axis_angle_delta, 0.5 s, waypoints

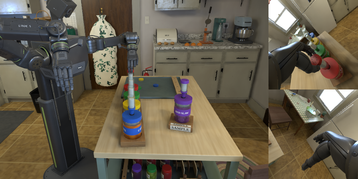R 478 -308 1185, 0 0 -100, 79 -62 0, 81, tips 13 -10 103, 18 89 104, 3 90 105, -11 90 102, -24 88 86. L 427 172 1093, 2 -4 -100, -57 82 -4, 34, tips 12 -15 104, 20 -62 105, 5 -61 105, -8 -35 48, -18 -34 43. Base. Camera 1059 -750 1447, -51 77 -39, 84 54 -2

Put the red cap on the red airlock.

right position: 0.0 0.0 0.0
left position: 0.0 0.0 -0.1; rotation: -0.98 -0.21 -0.01 0.7; gripper: 1.9; thumb: 0.3 -1.6 -0.3; index: -0.1 0.9 -0.1; middle: 0.0 0.7 -0.2; ring: 0.0 -0.1 -0.1; little: 0.0 -0.1 -0.1
base: 0.0 0.0 0.0
